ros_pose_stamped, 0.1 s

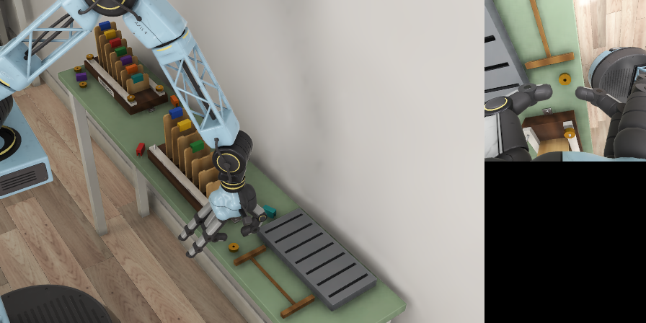R 534 -383 51, -1 0 -100, -98 20 1, 36, tips 0 -33 158, 30 122 160, 0 27 160, -30 125 157. Base. Camera -60 -1420 1284, 40 66 -63, 86 -51 0
pose: {position: {x: 0.5342, y: -0.3832, z: 0.0513}, orientation: {x: 0.633, y: -0.774, z: 0.000, w: 0.004}}
gripper: {position: 0.0364}
thumb: {thumb_x: 0.0000, thumb_y: -0.0330, thumb_z: 0.1577}
index: {index_x: 0.0303, index_y: 0.1218, index_z: 0.1597}
middle: {middle_x: 0.0000, middle_y: 0.0267, middle_z: 0.1595}
ring: {ring_x: -0.0303, ring_y: 0.1248, ring_z: 0.1568}
base: {forward: 0.0000, left: 0.0000, turn_left: 0.000}

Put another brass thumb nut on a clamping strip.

pose: {position: {x: 0.5352, y: -0.3838, z: 0.0441}, orientation: {x: 0.632, y: -0.775, z: 0.001, w: 0.002}}
gripper: {position: 0.0273}
thumb: {thumb_x: 0.0000, thumb_y: -0.0360, thumb_z: 0.1577}
index: {index_x: 0.0303, index_y: 0.1248, index_z: 0.1567}
middle: {middle_x: 0.0000, middle_y: 0.0277, middle_z: 0.1595}
ring: {ring_x: -0.0303, ring_y: 0.1238, ring_z: 0.1568}
